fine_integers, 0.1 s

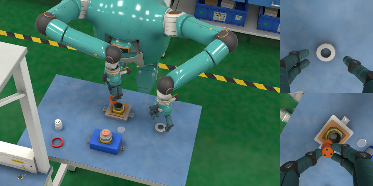R 445 43 908, 0 0 -100, 75 66 0, 16, tips 0 -16 144, 12 17 146, -12 17 146. L 493 272 851, -1 0 -100, 67 74 0, 69, tips 0 44 145, 12 -43 146, -12 -43 146. Base. Camera 1608 408 2263, -66 -14 -74, -25 97 4
44502,4330,90848,-12970,-28587,-17,1608,0,-1632,14438,1152,1685,14586,-1151,1687,14587,49348,27220,85065,-11303,-29245,41,6940,0,4363,14520,1151,-4280,14644,-1152,-4295,14624,0,0,0

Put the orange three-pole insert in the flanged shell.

45178,6184,90848,-16241,-26866,-21,117,0,-277,13858,1151,612,14205,-1152,614,14206,49421,27423,84928,-11294,-29256,-13,7007,0,4393,14522,1151,-4317,14645,-1151,-4333,14625,-1,-3,1
